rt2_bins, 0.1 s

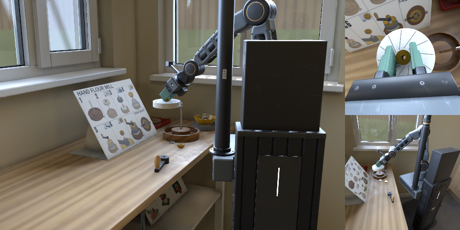R 267 406 1000, 33 66 -68, 89 -46 0, 28. Base. Camera -1286 192 1274, 97 12 -22, 12 -99 0

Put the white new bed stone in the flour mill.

0 144 121 133 128 128 119 218 128 128 128
